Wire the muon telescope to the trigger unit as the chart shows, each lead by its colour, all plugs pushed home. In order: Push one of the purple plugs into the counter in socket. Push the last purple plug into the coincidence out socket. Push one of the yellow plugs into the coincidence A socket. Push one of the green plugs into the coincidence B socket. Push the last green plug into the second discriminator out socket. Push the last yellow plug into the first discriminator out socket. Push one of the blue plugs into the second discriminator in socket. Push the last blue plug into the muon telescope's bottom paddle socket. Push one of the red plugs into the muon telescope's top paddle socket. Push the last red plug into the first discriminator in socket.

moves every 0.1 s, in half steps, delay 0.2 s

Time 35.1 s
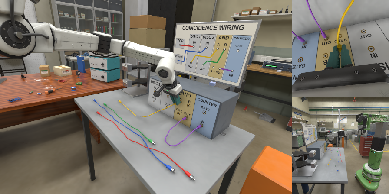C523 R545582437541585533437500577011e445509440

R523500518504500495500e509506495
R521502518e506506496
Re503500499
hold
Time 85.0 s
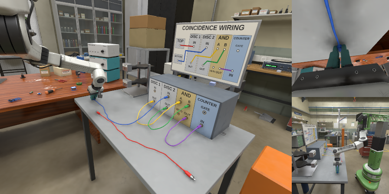C523 R404612504462584539428500431011e365525438

R512458512500532500500
R515462515500538500500
R519466517500538500500
R518468519500538500500e481474494
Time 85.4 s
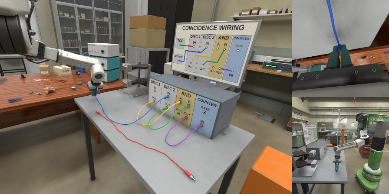C523 R406602506470584546416500445011e360519437

R522470520500538500500e484476496
R524474521500538500500e484498491
R526478522501538498500e485510489
R527482522501540498500
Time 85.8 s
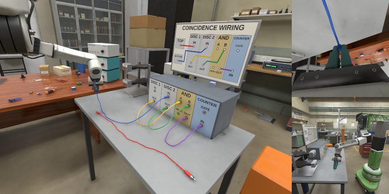C523 R411596511484584552404500471011e357515436

R527484524500540500500
R527486522500538500500
R529486523500538500500
R529488523500538500500
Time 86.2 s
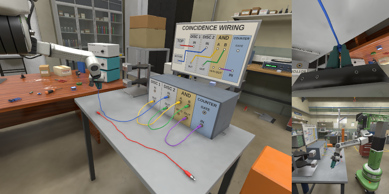C523 R416592515499584555400500499011e356515435

R529488523500538500500
R528490521501540498500e508502506
R527490522501540498500e507504503
R529490523500538500500e514518504
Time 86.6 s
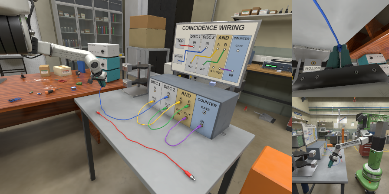C523 R422590520514584552404500527011e357515436

R532490522500538500500e519526506
R531492524500540500500e524528506
R528494525502540501500e529530508
R530498526502538501500e538530512
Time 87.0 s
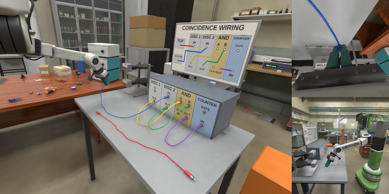C523 R429588525529584546415501552011e361520437

R530500526502536501500e546526515
R527504524500528500500
R521506522500518500500
R512506512500510500500
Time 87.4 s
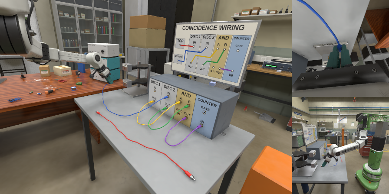C523 R435588531540584537432500573011e370525440

R505500504
hold
hold
R520502493
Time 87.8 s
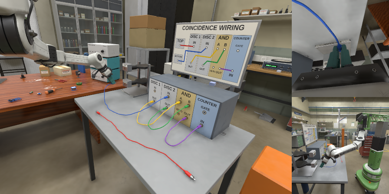C523 R437589533542584534436501577011e374526441

R542504488502500501500
R557508483
R556506485
R553506492
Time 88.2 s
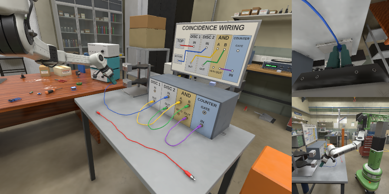C523 R443589532542584535437500577011e376527442

R548504501
R533502510e533494510
R521500511
R516498513501500498500
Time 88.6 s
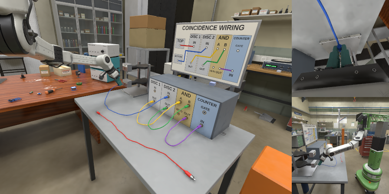C523 R454591531542584535437500577011e383526444

R518500514503500497500
R521502518504500495500
R523502518
R518502514
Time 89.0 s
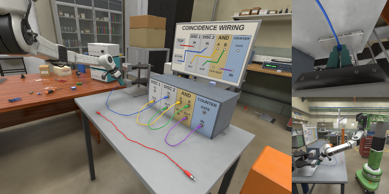C523 R456591533542584535437500577011e387527445

R518500514506498496500
hold
hold
R518502514
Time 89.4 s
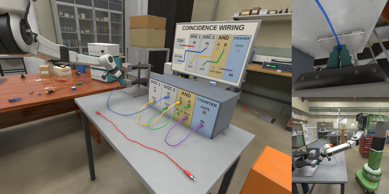C523 R456591533542584534436501577011e388527445

R519502517
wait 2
R512502512506500496500
R506500507505500498500
R503500503503500499500
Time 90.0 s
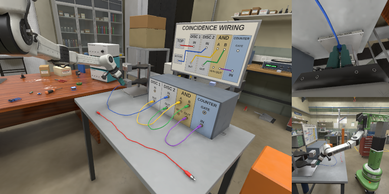C523 R456591533542584534437501577011e388527445

R500498500502500501500
hold
R500498500500500500500
hold
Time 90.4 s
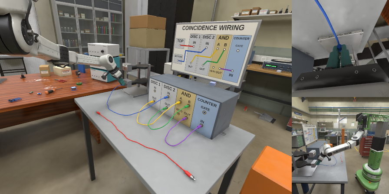C523 R456591533542584535437499577011e387526445

hold
R500498500500500500510
R498498499500500500509
hold
hold
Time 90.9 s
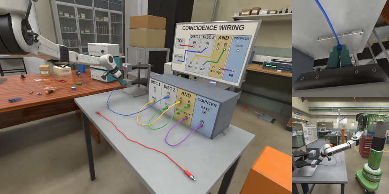C523 R456591533542584534437500577011e387526445

hold
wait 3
R485484483
R468468467500496500500
R457464453500486500500e415462486
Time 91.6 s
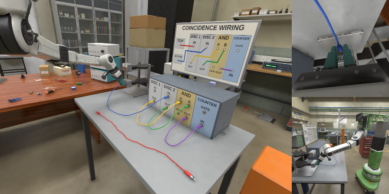C523 R456590533542584534437500577020e385526444

R460474446500474500503e416450482
R466484442500466500500e431448484
R471494440500464500500
R477502440498462499500e461480485
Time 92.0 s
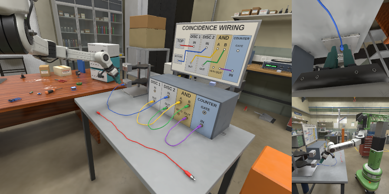C523 R448584523537584540427499568020e368517441

R481506442498462499504e469498485
R487512444498462499500e481502490
R489514445500462500500e493496497
R489516445500460500500
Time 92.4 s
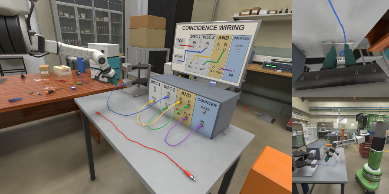C523 R443585511525584549411500546024e361514438

R487514444500460500500
R487514444498460499500
R489514445498462499503
R489514445499462502500e514516504
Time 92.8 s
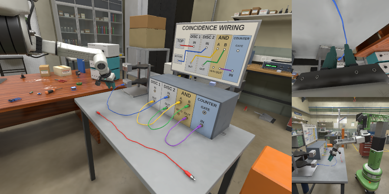C523 R440588499511583554402500520024e360516437

R489516445499462502500e516516504
R487516444500462500500e516522503
R487514444500462500500e516526503
R487514443500462500500e519530502
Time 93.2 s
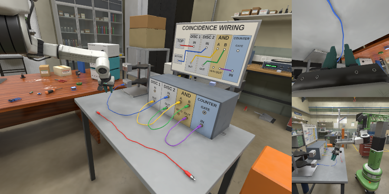C523 R438591487495584554400500492027e363520438

R487516443500460500500e521530502
R488516441500460500500
R488516441499462502500
R487518438499462502500
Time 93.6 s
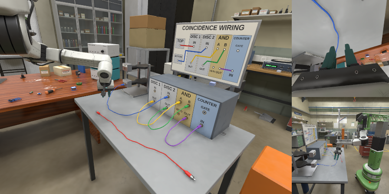C523 R435595475481584551407500464027e366527438

R487520438500462500500e519536495
R488522436500462500500e523518503
R488522436500464500500e526498511
R491520444499474502500e525492513
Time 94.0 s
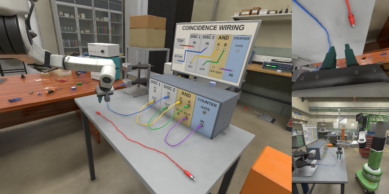C523 R432599462467584544420500440027e371533437

R493518456500484500500e518490510
R496512474e508494506
hold
hold
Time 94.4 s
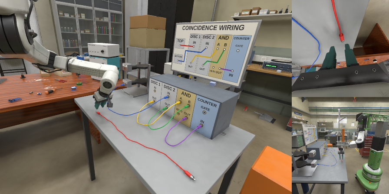C523 R430603452460583538431500427027e374532439

hold
R496518505
R491536507498500499500
R491542505
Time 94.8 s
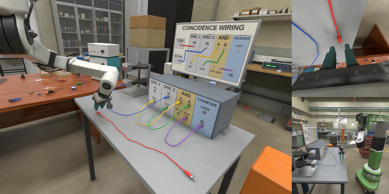C523 R430603451460584538431500427027e374532439

R494536504
R497522503
hold
hold
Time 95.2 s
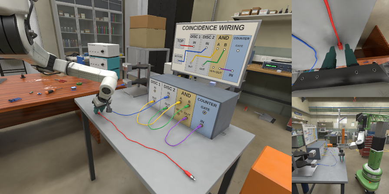C523 R429611452460584537431500427027e373536437

R500500500500500500473
hold
hold
hold
hold
